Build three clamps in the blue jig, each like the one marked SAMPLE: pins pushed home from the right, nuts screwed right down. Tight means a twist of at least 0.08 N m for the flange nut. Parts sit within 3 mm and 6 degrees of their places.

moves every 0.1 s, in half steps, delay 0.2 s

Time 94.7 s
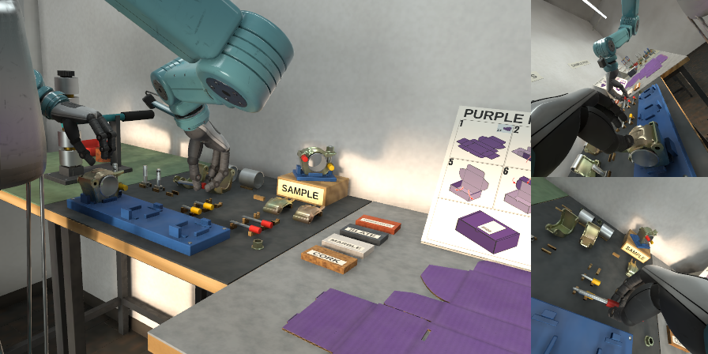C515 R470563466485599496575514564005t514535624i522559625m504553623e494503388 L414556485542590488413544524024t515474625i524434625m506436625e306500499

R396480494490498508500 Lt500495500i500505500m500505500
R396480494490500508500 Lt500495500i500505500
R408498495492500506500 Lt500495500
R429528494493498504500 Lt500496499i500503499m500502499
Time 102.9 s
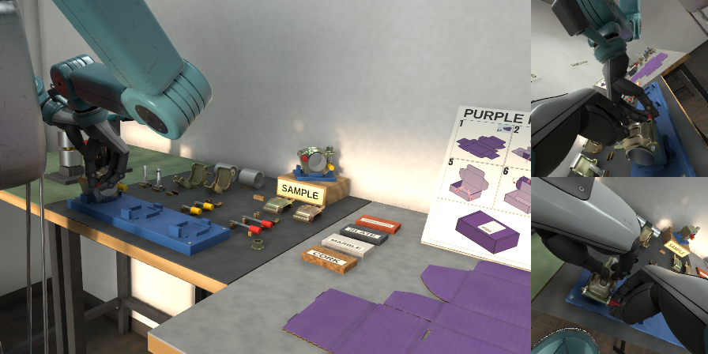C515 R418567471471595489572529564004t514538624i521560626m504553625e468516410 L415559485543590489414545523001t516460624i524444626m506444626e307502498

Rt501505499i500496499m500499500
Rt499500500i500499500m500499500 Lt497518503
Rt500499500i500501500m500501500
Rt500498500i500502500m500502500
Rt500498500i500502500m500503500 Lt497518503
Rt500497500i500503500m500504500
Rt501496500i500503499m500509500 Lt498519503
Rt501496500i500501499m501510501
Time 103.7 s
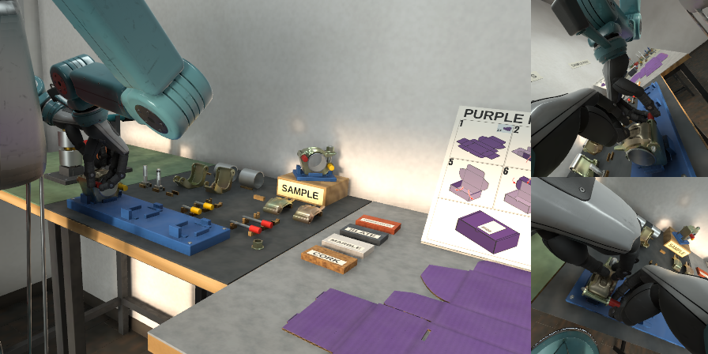C515 R418567471471595489571529564008t514536624i521563626m504555625e468516410 L415559485543589489414545523002t515461624i524444626m506444626e307502498

Rt501497500i500499499m501509501
Rm501505501
R510494494i500498500 L496500501499498502500e500486508
R525480484m500498500 L493474502499494504500e493468519
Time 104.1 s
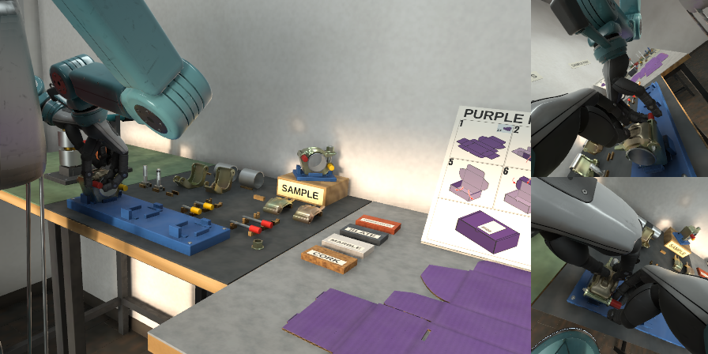C515 R417567471471595489571529564018t514532624i521565625m504565625e467516411 L415559485543589489414545523002t515462624i524444626m506444626e307502498

R534470482m500497500 L494464500498488506500
R528470487m500497500 L499474498497482505500t500501500
R523474491501498498500m500498500e523482498 L501490498495476505500t501488499
R520476495 L501496498495474505500t502486498
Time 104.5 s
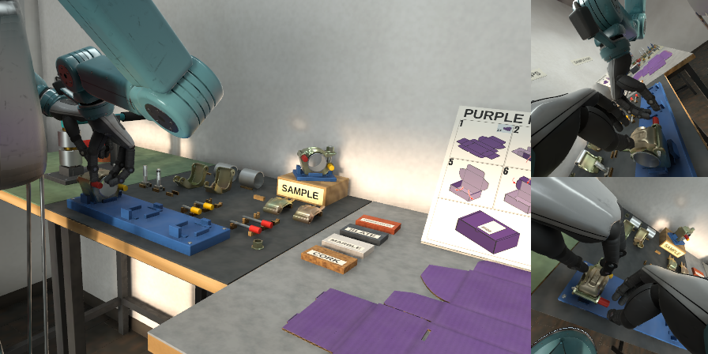C515 R422562469471595489571529564017t515531624i521563625m504564625e472515408 L414554485541591490411542518019t513478627i524444626m506444626e305498500

R520474495 L499498502496472507500t501489498
R520474495501500498500 L502498501496472507500t501494499
R537478499501496496500 L502500499495462511500
R572482510504492491500 L505500497492442516500
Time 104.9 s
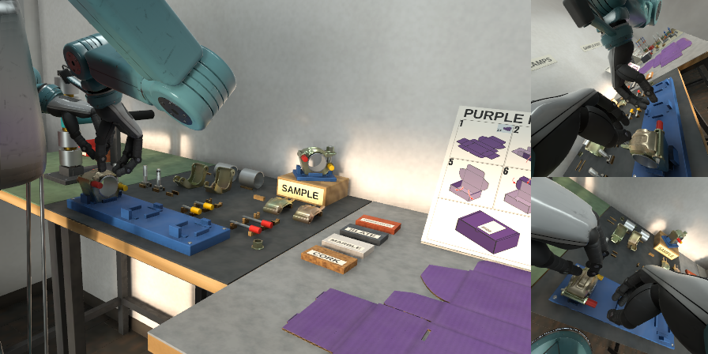C515 R427557467472595489571528565017t515531624i521563625m504563625e476512407 L414553485538592495408538499006t515465625i524444626m506444626e302507491

R599486515505490487500 L504500499489426520500
R608490515505490487500 L504498501488418522500
R609490518507488487500 L502498501488418522500
R607490519507488487500e546460464 L504498499488418522500e604556409
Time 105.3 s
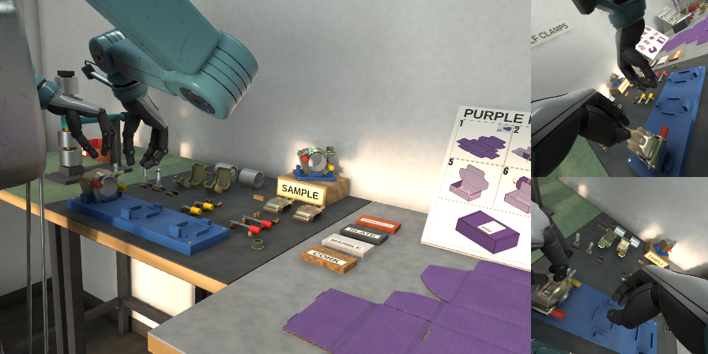C515 R443553469479597491569521569017t515531624i521563625m504563625e484507403 L414553485528596502414526457004t515463625i524444626m506444626e306522474

R607490517507488487500e542460465 L506498500488420522500e614536434
R607490517507490487500e536466466 L507498498488424522500e612518475
R605490519507490487500e529470468 L507498498489436518500e597506494
R601490518507490487500e524472471 L506498500492452514500
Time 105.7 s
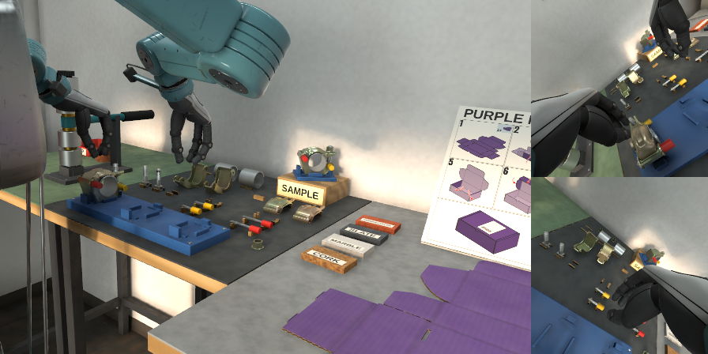C515 R466551473489599494564511576017t515531624i521563625m504563625e494499396 L413553485510599504451508413004t515463625i524444626m506444626e326534455

R587490514507490487500 L504500499496470509500
R566494509504492491500 L502500499498486506500
R540496506503496495500 L500500500
R515498504
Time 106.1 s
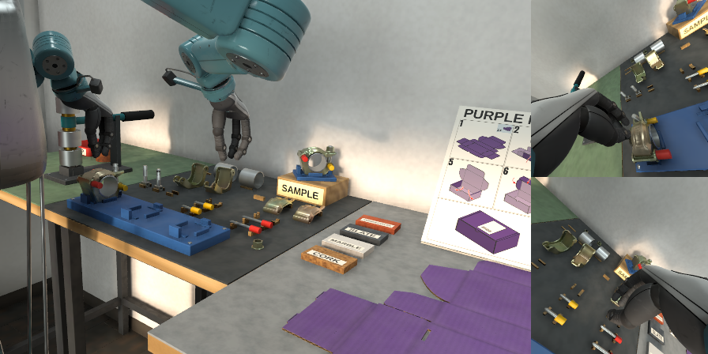C515 R486549477498600499559502581017t515531624i521563625m504563625e499493390 L414553485501600500480500402004t515463625i524444626m506444626e342535452

hold
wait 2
R500500500
B501499497
B502499488
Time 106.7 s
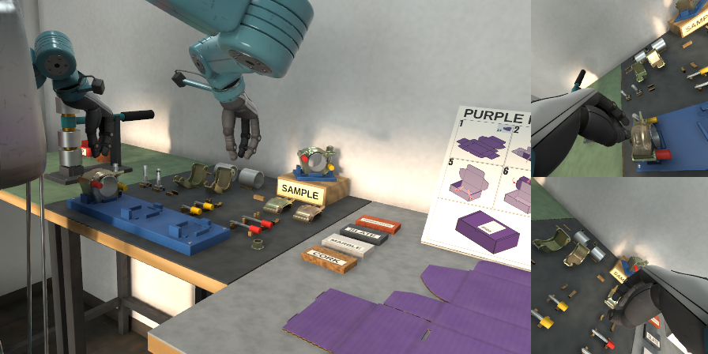C515 R490549478499600500558500581017t515531624i521563625m504563625e500492388 L414553485500600500481500402004t515463625i524444626m506444626e343535452

B504498476
B507497464
B509495454
B510494444
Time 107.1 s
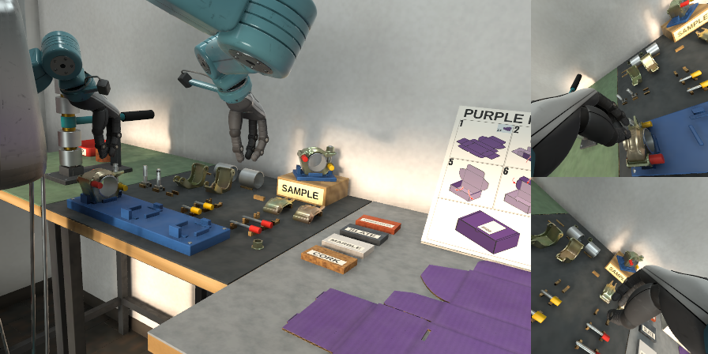C515 R495548472499600500562500578017t515531624i521563625m504563625e501492384 L420553484500600500475500403004t515463625i524444626m506444626e346535454

B511493437
B512493431
B513493427
B514493425
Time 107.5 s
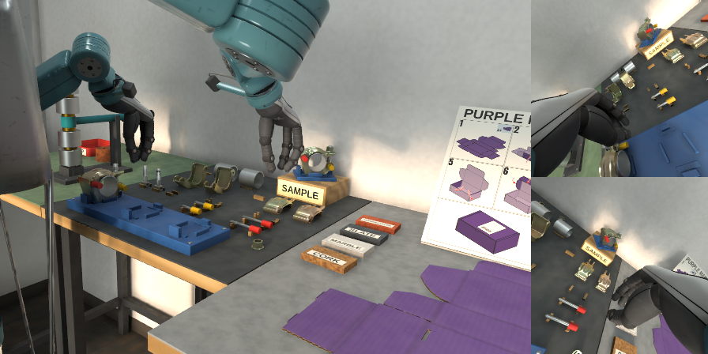C515 R511549452499600500575500566017t515531624i521563625m504563625e501492366 L439553477500600500459500409004t515463625i524444626m506444626e360535461

B513492426
B512492429
B512493434
B511494440
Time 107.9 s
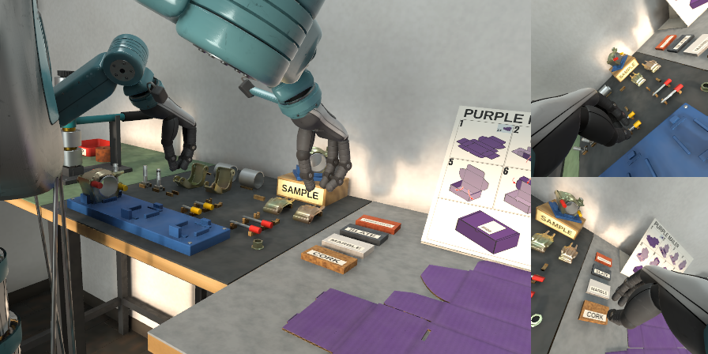C515 R527549423499600500588500547017t515531624i521563625m504563625e497492341 L462553463500600500439500421004t515463625i524444626m506444626e381535466

B509495449
B507496459
B506497470
B504499481
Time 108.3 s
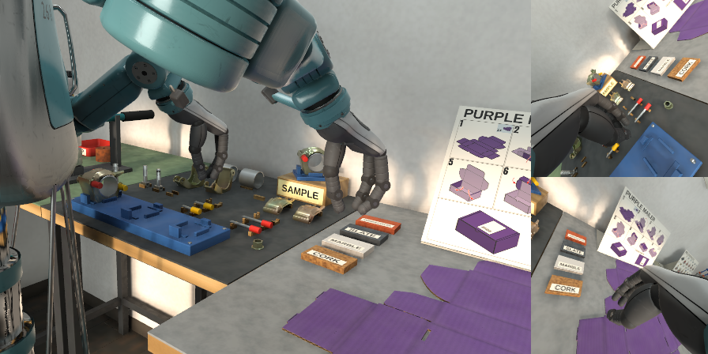C515 R534549398499600501595500530017t515531624i521563625m504563625e489492322 L477553450500600500426500433004t515463625i524444626m506444626e399535466

hold
hold
hold
hold
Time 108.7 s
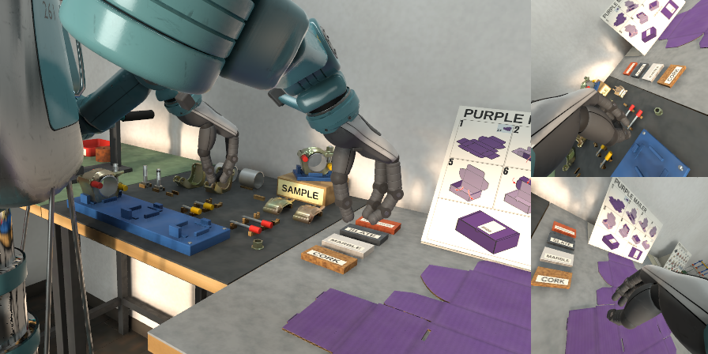C515 R535549392499600501597500526017t515531624i521563625m504563625e486492316 L481553446500600500423500437004t515463625i524444626m506444626e405535466

hold
hold
hold
Lt500502500i500497501m500500499
Lt499513502i500484503m499508491
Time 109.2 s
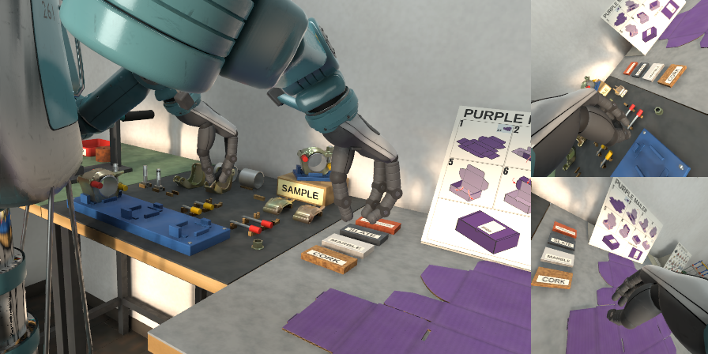C515 R535549392499600500597500526017t515531624i521563625m504563625e486492316 L481553446500600500423500437004t515463625i524444626m506444626e405535466

Lt499529503i498470503m499516473
Lt500537500i495463499m500513458
Lt501536496i492469496m501505463
Lt501524495i494479495m501497476
Lt500514497i496489497
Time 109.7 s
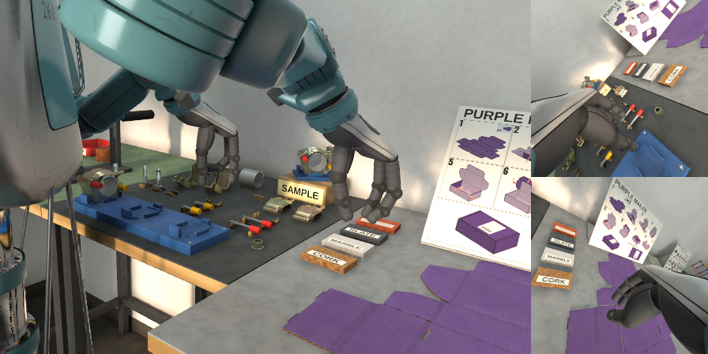C515 R535549392499600500597500526017t515531624i521563625m504563625e486492316 L481553446500600500423500437027t514482628i523422629m505457607e405535466

hold
hold
L501500504i499502500
L509496527t500494501i499507501
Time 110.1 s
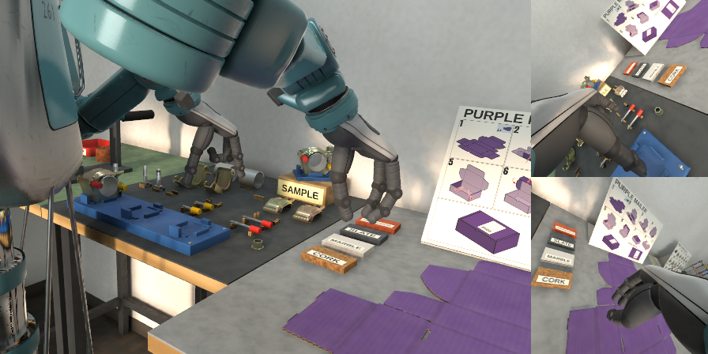C515 R535549392499600500597500526017t515531624i521563625m504563625e486492316 L481553446500600500423500437071t515512623i516396624m506457575e405535466

L517492554t500489502i499511501
L527490581t500484501i500509499
L532488599t500487500
L535488606t500490500i500506499
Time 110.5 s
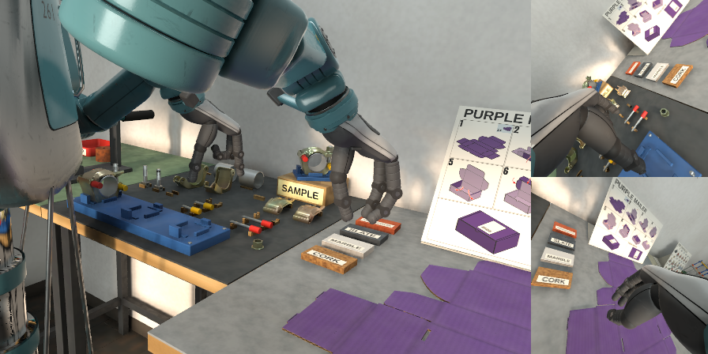C515 R535549392499600501597500526017t515531624i521563625m504563625e486492316 L482553449500600500423500437064t515509624i515403626m506457575e406535469

L534486608t500489500i500510500e513484563
L534486608t500488500i500513500
L534486608t500489500i500512500
L534488608t500491500i500512500
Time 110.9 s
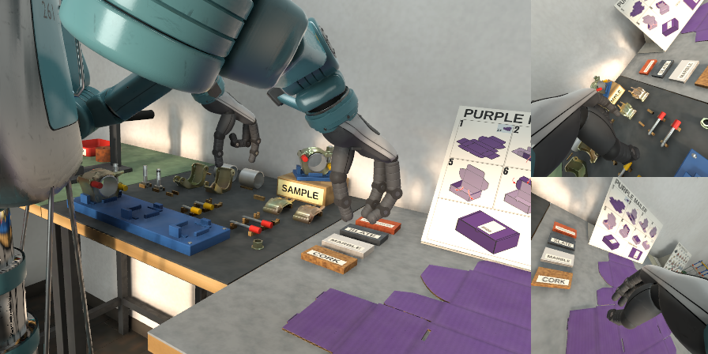C515 R535549392499600501597500526017t515531624i521563625m504563625e486492316 L490550473500600500423500437041t515492625i515414625m506457575e408532480

L534488608t500491500i500510500
L528490608t500492500i500505500
L521496611500502500500t500497500i500503500
L508504612i500501500
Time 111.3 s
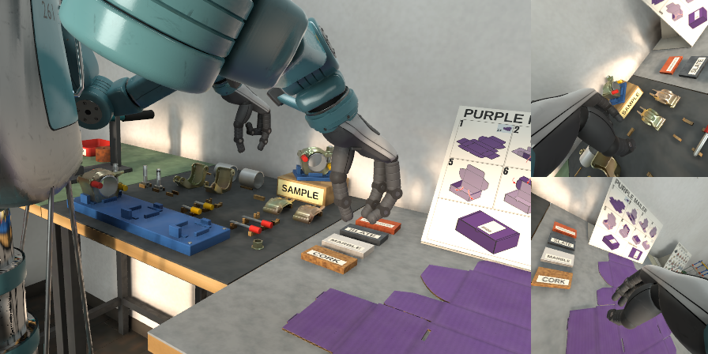C515 R535549392499600501597500526017t515531624i521563625m504563625e486492316 L496547493500600500423500437023t515481625i515428625m506457575e411527492

L496510611t500497499i500505499m500500499
L480520608t500498500i500501500
L471528606t500496499i500503499e460480541
L461534602t501493499i501506499m500500498e457482538
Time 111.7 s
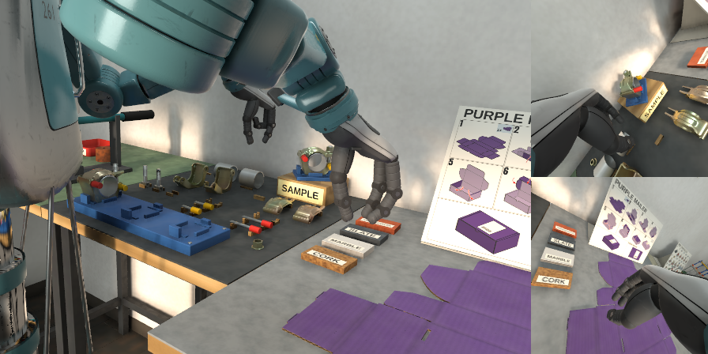C515 R535549392499600501597500526017t515531624i521563625m504563625e486492316 L499547517499600499422499437017t515476625i515432625m506457575e411522501

L458536599t500500501i500499500m500500501
L457536596t500502501
L454536598i499496501
L454536598
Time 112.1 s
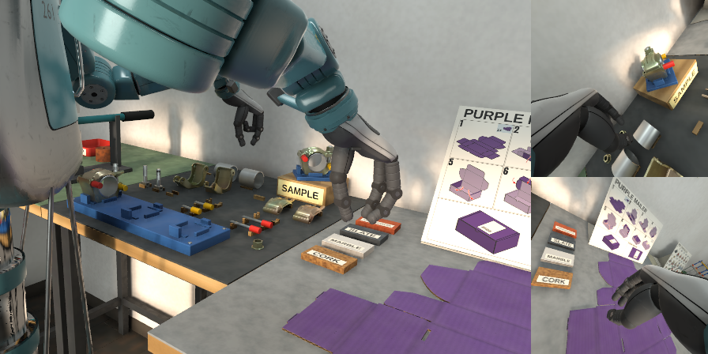C515 R535549392499600500597500526017t515531624i521563625m504563625e486492316 L491554541500600499422499437008t516470624i516437624m506457573e403519509

L457538596
L460544589
L466550576
L478550546
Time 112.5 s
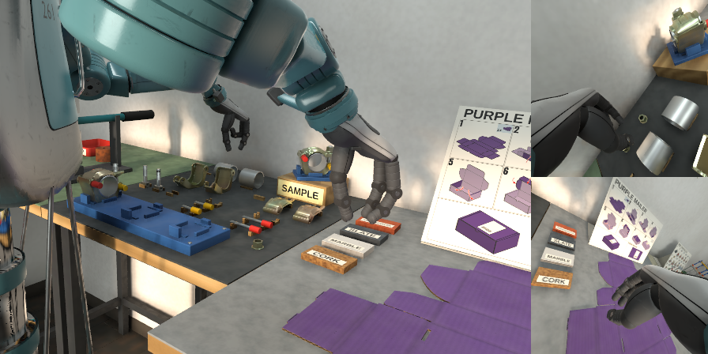C515 R535549392499600501597500526017t515531624i521563625m504563625e486492316 L482562562500600499422499437014t515474625i515433625m506457574e398514515

L492546516
L499530502502502501500
L501510498
hold
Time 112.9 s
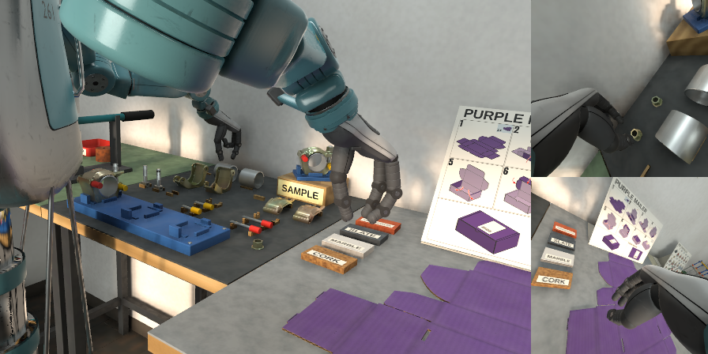C515 R535549392499600500597500526017t515531624i521563625m504563625e486492316 L477571573500600499422499437014t515474625i515433625m506457574e401513516

hold
L500500500
L502510501
L502526501
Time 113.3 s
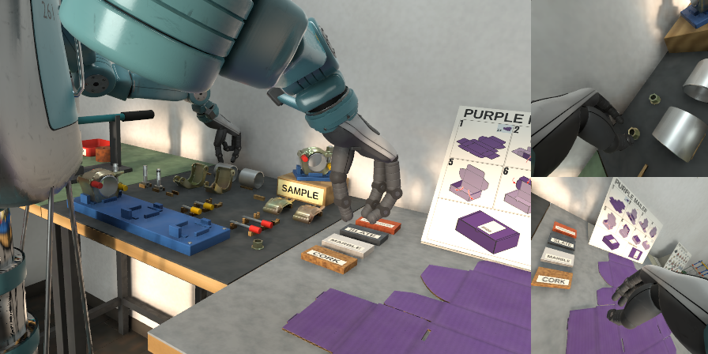C515 R535549392499600500597500526017t515531624i521563625m504563625e486492316 L477574573500600500421500438014t515474625i515433625m506457574e401513516

L500536500
L500534500
L500524500
hold
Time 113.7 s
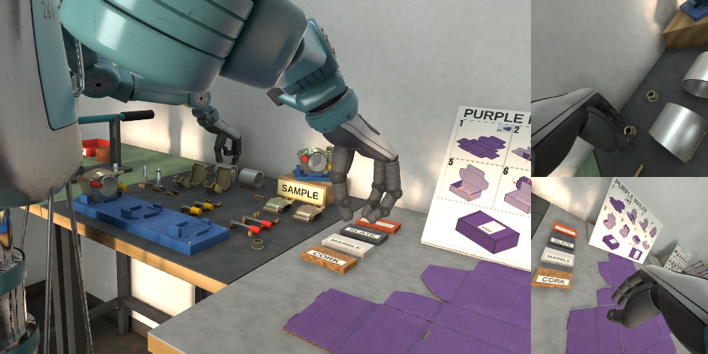C515 R535549392499600500597500526017t515531624i521563625m504563625e486492316 L477578573500600500422500438014t515474625i515433625m506457574e403514515

hold
hold
Lt500495500i500503500
Lt500493500i500505500
Li500505500
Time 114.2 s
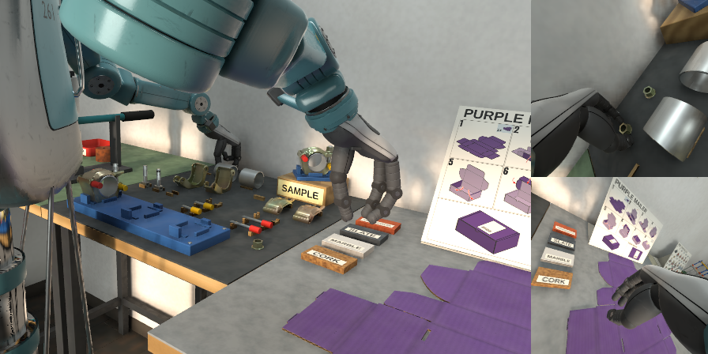C515 R535549392499600500597500526017t515531624i521563625m504563625e486492316 L477581573500600500422500438014t515474625i515433625m506457574e405514514

L500502500t500494500i501505500
Lt500494500i501505500
Lt500496500i500501500
Lt500493497i500506498m500500499
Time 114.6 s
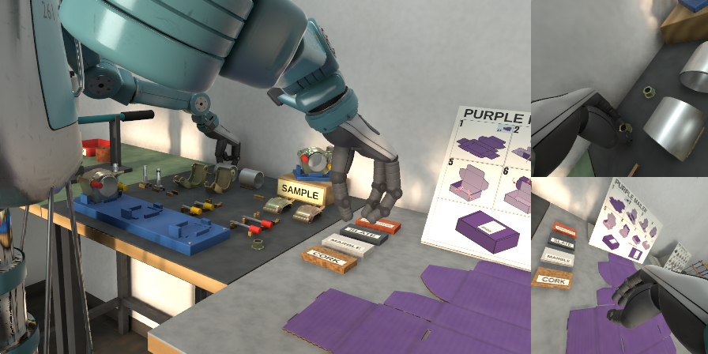C515 R535549392499600500597500526017t515531624i521563625m504563625e486492316 L477581573500600500422500438005t515468625i516438626m506457574e405514514

Lt501487495i501512496m500500497
L500498500t502483493i503516494
L500474500m500500497
L501446498t501484495i503516494m500500497
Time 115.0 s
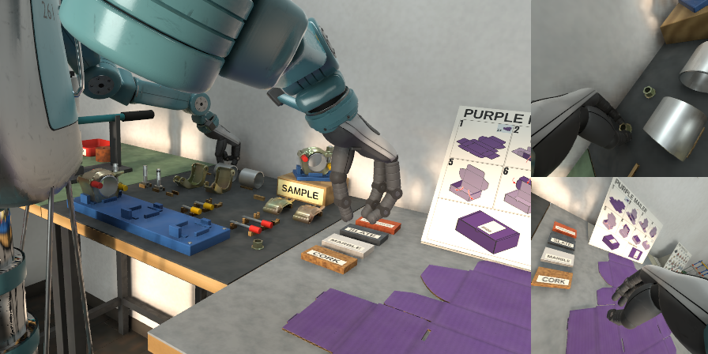C515 R535549392499600500597500526017t515531624i521563625m504563625e486492316 L477581573500600500422500438003t515466624i515439625m506457573e405514514

L505422487m500500497
L510414468498500499500m500500497
L520420445
L526434424t502484495m500500497
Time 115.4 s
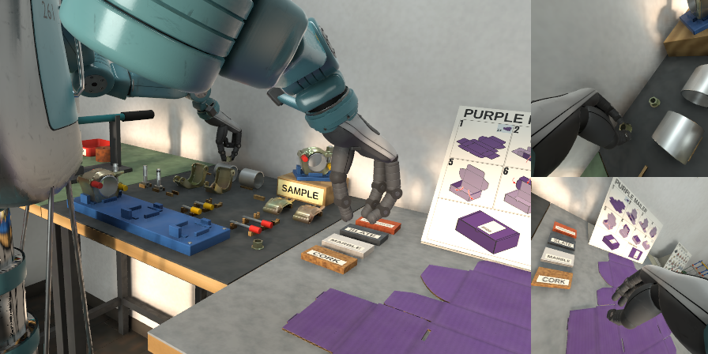C515 R535549392499600500597500526017t515531624i521563625m504563625e486492316 L477571572500600500422500438002t515466624i516439625m506456570e400513516

L525444411500500500500
L518450406i502515495m500500497
L505458402
L491468399m500499497
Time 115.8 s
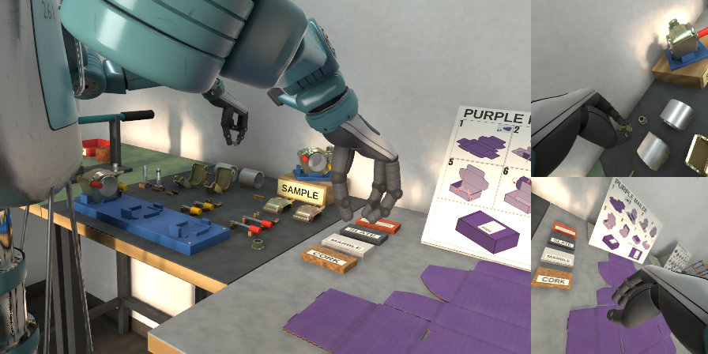C515 R535549392499600500597500526017t515531624i521563625m504563625e486492316 L483555554500600500422500438003t515466624i516439625m506456566e396515515

L475480396
L464488400
L459494403
L461496411
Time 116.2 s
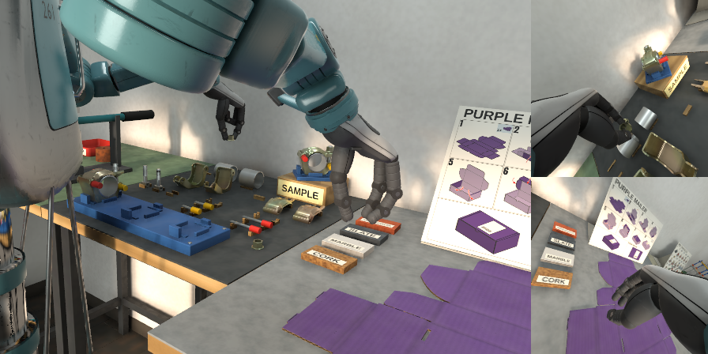C515 R535549392499600500597500526017t515531624i521563625m504563625e486492316 L481549536500600500422501438003t515465624i516439625m507456563e391519510

L469496428
L478498451
L488500474
hold
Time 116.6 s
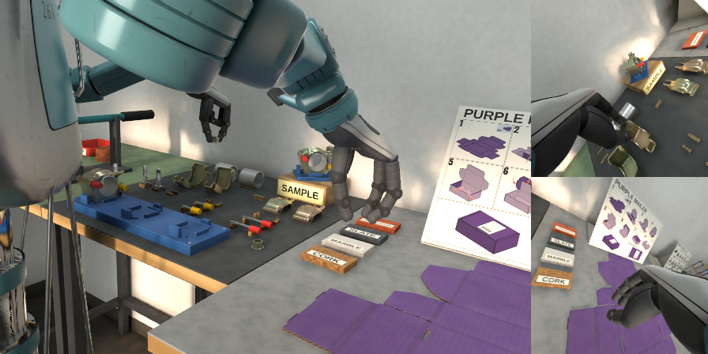C515 R535549392499600500597500526017t515531624i521563625m504563625e486492316 L472548516501600500422501438003t515465624i516439625m507455563e384523504

hold
Lt503484495
hold
B499499504
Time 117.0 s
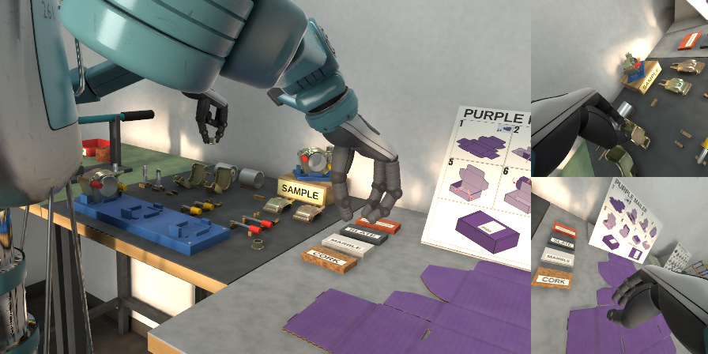C515 R535549392499600500597500526017t515531624i521563625m504563625e486492316 L471548514500600500422500438003t515465624i516439625m507455563e383524502

B496497514
B493493527
B489490541
B486487553
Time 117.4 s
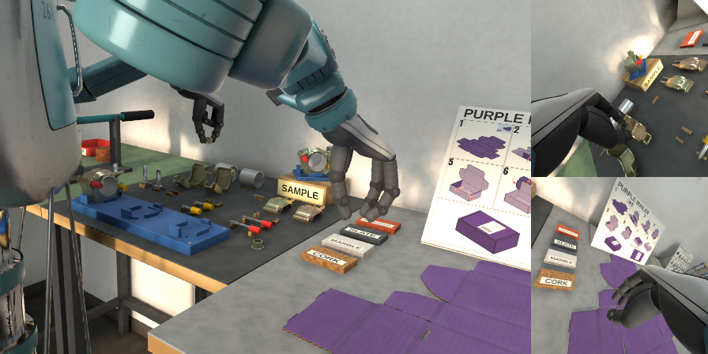C515 R534549395499600500596501529017t515531624i521563625m504563625e487492317 L467548515500600500423500436003t516465625i516439625m507455563e380523501

B484485562
B483483568
B482482570
B482482570
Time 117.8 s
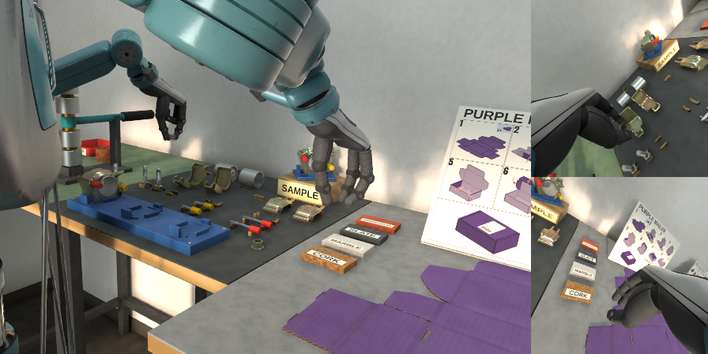C515 R529549410499600500589501545017t515531624i521563625m504563625e495492325 L442548518500600500436500424003t516465625i516439625m507455563e361523491

B483483567
B484485560
B487488550
B490491539
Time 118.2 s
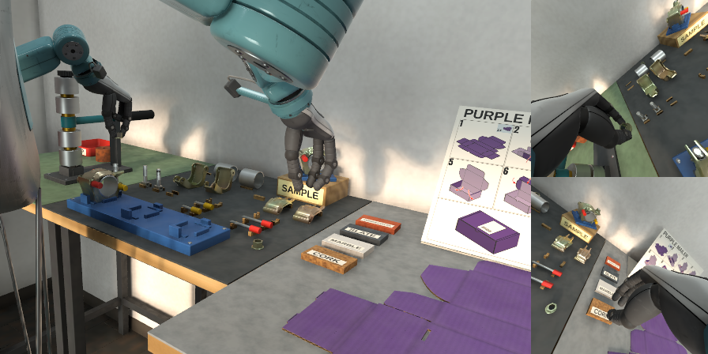C515 R520549426499600500579501561017t515531624i521563625m504563625e504492338 L415548515500600500451500413003t516465625i516439625m507455563e337523470

B494494526
B497497512
L502500501
hold
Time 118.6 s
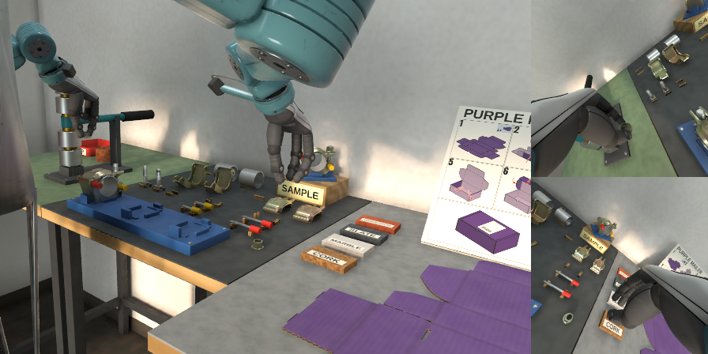C515 R512548436499600500571500571017t515531624i521563625m504563625e508492346 L396548510500600500463500407003t516465625i516439625m507455563e326523457

L500500500
hold
hold
L520506485500488500500
L542512465500472500500
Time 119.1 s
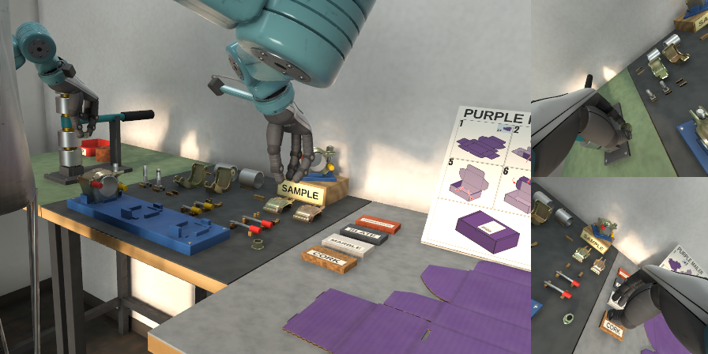C515 R512549436499600500571500571017t515531624i521563625m504563625e508492346 L396548510500600500463500407003t516465625i516439625m507455563e326523456

L562516450500460500500
L575518441500452500500
L580518438499450502500
L575518441499452502500
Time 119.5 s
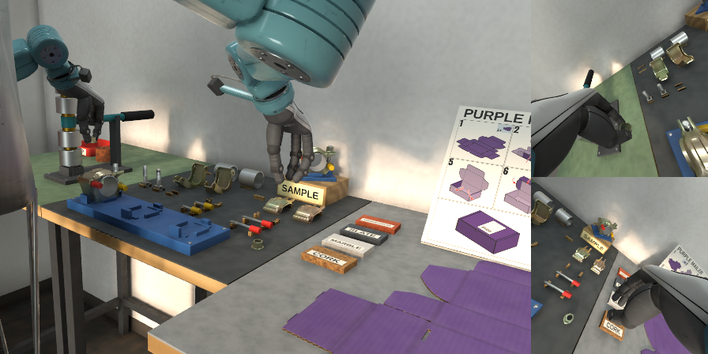C515 R512549436499600500571500571017t515531624i521563625m504563625e508492346 L402550506500600500476500403003t516465625i516439625m507455563e336529453

L555518456502466501500
L532520473502480501500
L511514488
L503506497
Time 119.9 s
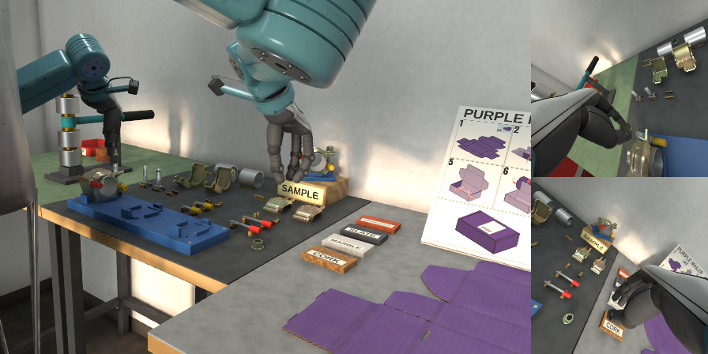C515 R513549436499600500571500571017t515531624i521563625m504563625e508492346 L419554493500600500512500401003t516465625i516439625m507455563e358534445

hold
hold
L498506499498498499500
L498512499499498498500
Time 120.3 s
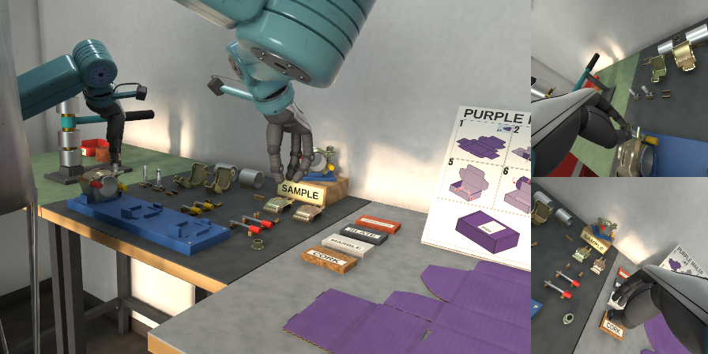C515 R512549436499600500571500571017t515531624i521563625m504563625e508492346 L421556491500600500516500401003t516465625i516439625m507455563e360534443

L498514499
L500512500
L500512500
L500512500500502500500
